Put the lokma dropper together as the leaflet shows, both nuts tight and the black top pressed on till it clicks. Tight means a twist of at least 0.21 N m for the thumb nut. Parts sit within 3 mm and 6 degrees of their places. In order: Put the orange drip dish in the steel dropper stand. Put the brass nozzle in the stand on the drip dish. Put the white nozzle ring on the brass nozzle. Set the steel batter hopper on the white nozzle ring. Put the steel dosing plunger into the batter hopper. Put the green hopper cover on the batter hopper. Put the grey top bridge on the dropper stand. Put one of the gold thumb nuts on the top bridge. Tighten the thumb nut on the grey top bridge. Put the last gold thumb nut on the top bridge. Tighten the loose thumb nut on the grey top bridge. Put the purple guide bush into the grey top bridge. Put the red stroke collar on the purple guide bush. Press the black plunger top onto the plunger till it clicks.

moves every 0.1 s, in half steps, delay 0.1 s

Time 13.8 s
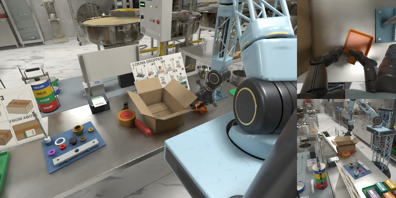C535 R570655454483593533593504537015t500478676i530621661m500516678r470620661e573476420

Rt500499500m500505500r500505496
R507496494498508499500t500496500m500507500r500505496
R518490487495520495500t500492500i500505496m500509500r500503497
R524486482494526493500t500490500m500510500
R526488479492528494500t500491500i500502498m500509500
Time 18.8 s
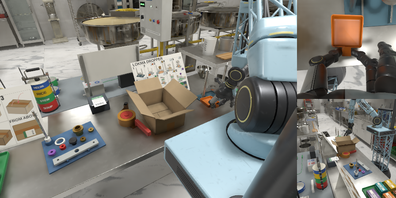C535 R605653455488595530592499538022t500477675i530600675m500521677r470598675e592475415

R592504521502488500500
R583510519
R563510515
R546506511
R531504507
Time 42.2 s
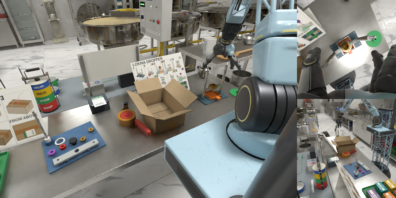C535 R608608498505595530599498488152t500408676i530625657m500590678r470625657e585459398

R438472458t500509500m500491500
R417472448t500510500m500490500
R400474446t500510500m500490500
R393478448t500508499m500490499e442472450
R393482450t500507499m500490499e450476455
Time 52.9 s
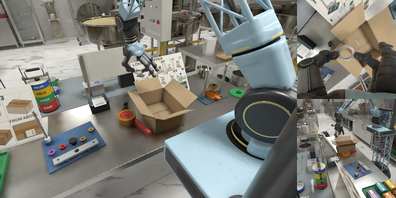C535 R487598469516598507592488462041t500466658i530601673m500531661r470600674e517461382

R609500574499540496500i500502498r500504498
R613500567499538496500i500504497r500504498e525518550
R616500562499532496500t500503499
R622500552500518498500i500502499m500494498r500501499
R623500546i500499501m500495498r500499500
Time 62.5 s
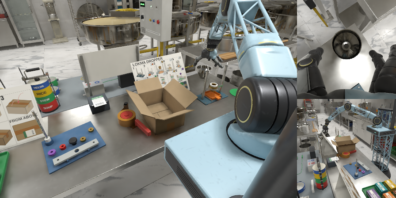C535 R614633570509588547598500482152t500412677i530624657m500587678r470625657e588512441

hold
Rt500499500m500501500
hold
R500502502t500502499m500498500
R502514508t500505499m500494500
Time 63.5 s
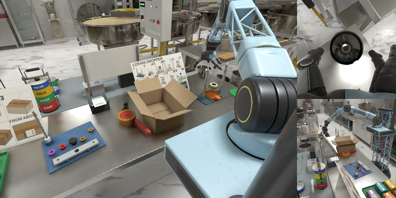C535 R615640574508588547598500482140t500417676i530624657m500580678r470625657e589522444

R501524514t500502500m500501500
R503522512t500503501i500498502m500493501r500499501
R502512508t500499500i500501500m500499500r500499500
Rt500501500i500500501m500497500
Rt500501499i500500499m500503499r500501499
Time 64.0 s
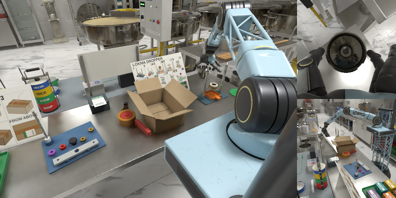C535 R616646577509588548598500482133t500419677i530624657m500575679r470624658e589527446

Rt500501499m500500499
Rt500503499i500501499m500497499
Rt500507500m500492500
Rt500509500m500490500
Rt500510500m500494500
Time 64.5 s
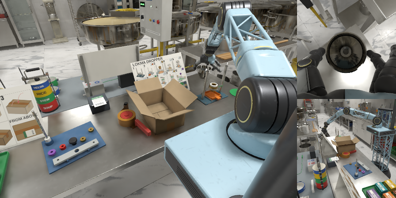C535 R616646577509587548598500482123t500424676i530625657m500571678r470625657e589527446

Rt500508500m500495500
Rt500499500
Rt500503502i500496504m500484501r500496504
Rt500511502i500493506m500472500r500493506
Rt500518502i500493506m500468499r500493506
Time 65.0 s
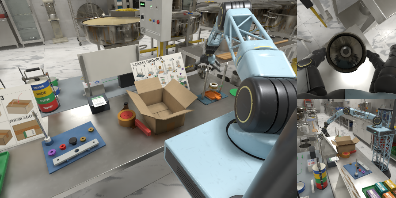C535 R616646577509587548598500482114t500428676i530624657m500565678r470624657e589527446

R498500500t500519502i500492506m500471499r500492506
R498488500t500524500i500492506m500468497r500492506
R498476500t500522501i500492506m500470498r500492506
R500470500t500520500i500492505m500471498r500492505
R500474498t500518501i500492505m500472499r500492505
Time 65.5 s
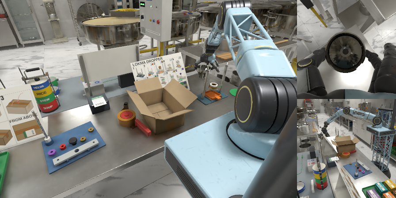C535 R615643577509587548598500482111t500429676i530611668m500563678r470611668e589525445

R500482500t500516501i500492505m500474499r500493504e510490498
R500486500t500515501i500492504m500475499r500492504e510494500
Rm500477499e504496499
Rt500514501i500496502m500478499r500494503
Ri500495502m500479499r500494503
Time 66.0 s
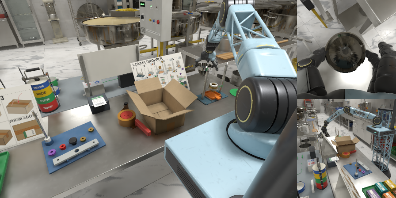C535 R615640577509587548598500482111t500429676i530599674m500563678r470600674e590523445

Rm500478499
Rt500520501i500497501m500469498r500498501
Rt500523501m500467498
R500494498m500467497
R500480490r500499500
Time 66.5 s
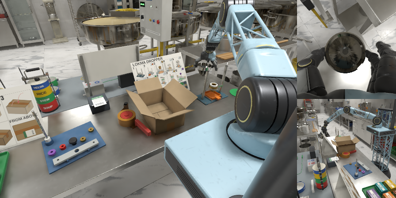C535 R615640577509587548598500482111t500429676i530595676m500563678r470595676e590523445

R498460476
R494440452
R492430432
R491424420
R492420416
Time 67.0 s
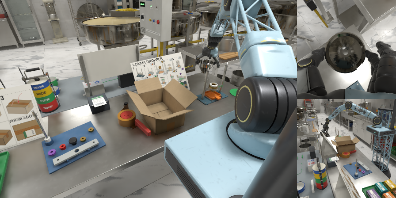C535 R614625564509587549598500482111t500429676i530595676m500563678r470594676e588501435

R491416412498502500500
R490412408498508500500
R489410404498514500500
R488408402498518500500
R488410402498518499500
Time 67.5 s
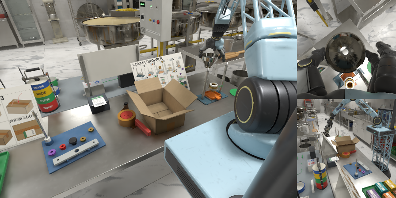C535 R611604542512587549597500475111t500429676i530595676m500563678r470594676e583478420

R489412406498518499500
R491424414498516499500
R496446427498514500500
R503474435498512500500e478468454
R508502438498512499500e482478467
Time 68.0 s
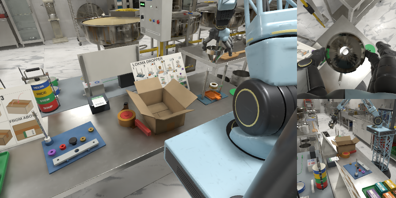C535 R609585517519586546592500461111t500429676i530595676m500563678r470594676e569456396

R505530437498512499500
R500560440498512499500
R497580445498510499500
R496584451500510500500
R498574457500508500500
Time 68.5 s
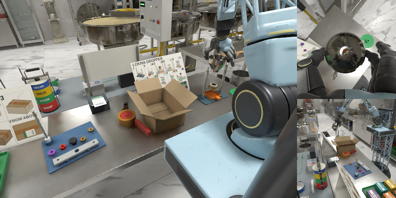C535 R609599504524587544588499453111t500429676i530595676m500563678r470594676e563456396

R498562466500506500500
R497548480500504498500
R498534490
R497520497
R501512498
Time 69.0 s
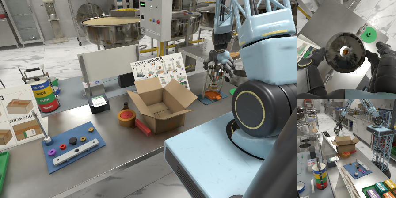C535 R608613497526587543586499449111t500429676i530595676m500563678r470594676e559462404

R501506498
hold
hold
hold
hold
R500510500
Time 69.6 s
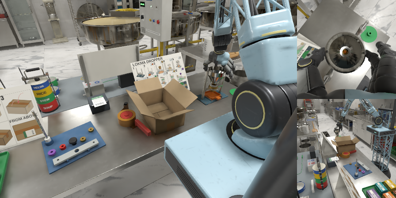C535 R609615497526587543586499449111t500429676i530595676m500563678r470594676e559463404

R500520500499502502500
R500522500
R498514500
R498512499
R500510500
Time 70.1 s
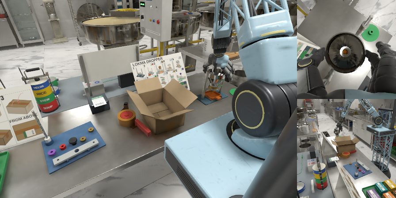C535 R608619497526587542586499449111t500429676i530595676m500563678r470594676e560465408

R502512500
R501508498
R500504498
hold
R500500500
hold
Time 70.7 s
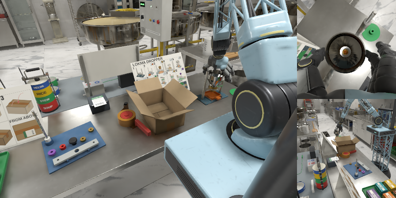C535 R609621497526587542586499449111t500429676i530595676m500563678r470594676e560466409

Rt500517501m500475499
Rt500506501m500491501
Rt500499500m500501500
hold
Rt500499500
Rt500499500m500500501
Rt500497500m500502500
Rt500492501i500510495m500508500r500510495
Rt500491501i500519489m500512500r500519489
Rt500493500i500520488r500520488
R500498500i500518488r500519488
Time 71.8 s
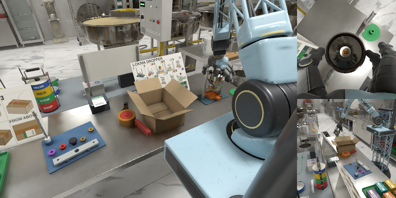C535 R609621497526587542586499449133t500418677i530608669m500575678r470607670e560466409

R495480497t500500499i500511492r500513491
R488462495i500508493m500499500r500509493
R470458485t500504500i500505496m500495500
R449470477498500500500t500507500m500492500
R436482473496500501500t500509500m500490500
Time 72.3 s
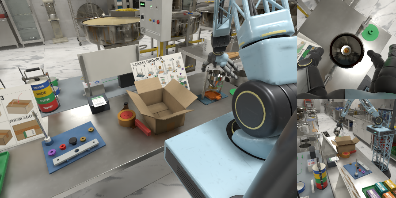C535 R604614495525587542586500449132t500419676i530625657m500574678r470624657e555461402

R426490467t500510500m500489500
R419492462497500503500t500509500m500489500
R410492460t500507500m500489500
R408492459496500501500t500507500m500489500e440488455
R403492456496500501500t500508500m500489500
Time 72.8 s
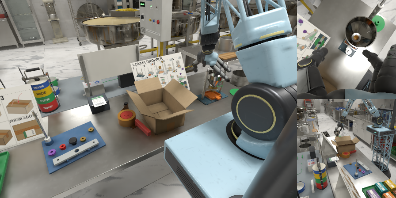C535 R583612486524589540586500449103t500432676i530625657m500558678r470625657e539458391

R405492457497500503500t500509500m500489500
R405492457495500503500t500509500m500489500
R405494457t500509500m500488500
R400492454496494501500t500509500m500488500
R393490452496490501500t500509500m500488500
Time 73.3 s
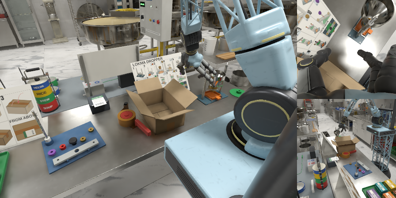C535 R557610474522590537586500449074t500443676i530625657m500541678r470625657e523456377

R389490449498482500500t500509500m500488500
R382490447500472500500t500510500m500494500e482484436
R379490445500468500500t500511500m500494500e493482438
R381490443499468502500t500512500e492484442
R379490443499468502500t500512500e491488445
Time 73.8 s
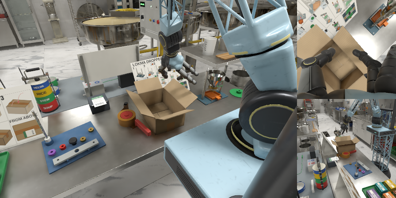C535 R525607461513591540595500469047t500457676i530625657m500528678r470625657e516452360

R379490445500466500500t500512500e493490448
R381490445500466500500t500503499m500495499e495492454
R381490445500468502500t500502500m500499500e496492458
R379488445500468502500t500503500m500501500
R379490445500466500500t500504499m500497499
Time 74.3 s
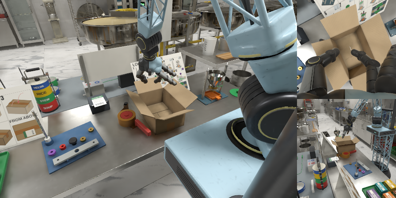C535 R496604448502590543600500496033t500467676i530625657m500524678r470625657e514451349

R379490445498466500500t500509498i500496503m500488496r500497503
R379490445499468502500t500502500i500499500m500501500r500500499
R381488445499466502500t500501500i500502498r500501499
R381490443498464500500t500499501i500505496r500502498
R380490447496464501500e501502512
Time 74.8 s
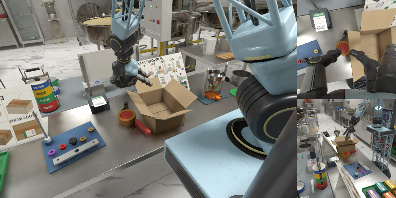C535 R459601432488591540595499530028t500472675i530620661m500523678r470624657e511451341

R378488448496462501500e499504523
R380488449496462499500e496506526
R381488445496462499500
R379490445496462499500
R380490447496462499500
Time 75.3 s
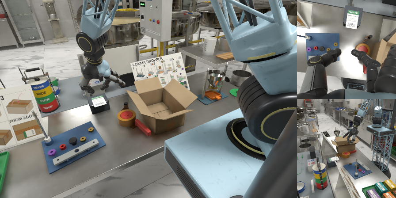C535 R430598419478592533582499558030t500472676i530624657m500525678r470624657e508453344

R380490449496462499500
R380490447496462499500
R378488448496462499500
R378488448496462499500
R385490452496464499500
